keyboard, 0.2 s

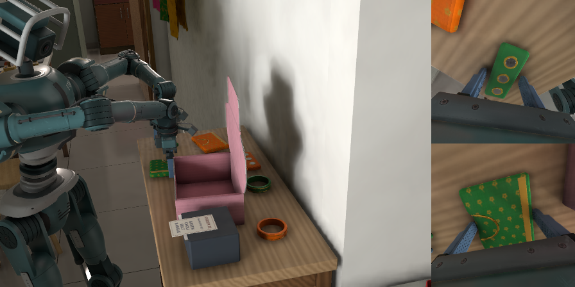R -192 786 1530, -1 100 2, 11 2 -99, 110. L -233 787 1745, -11 99 10, -72 -1 -69, 64. Base. Camera 801, -2 42 91, 100 5 0

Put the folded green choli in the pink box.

-
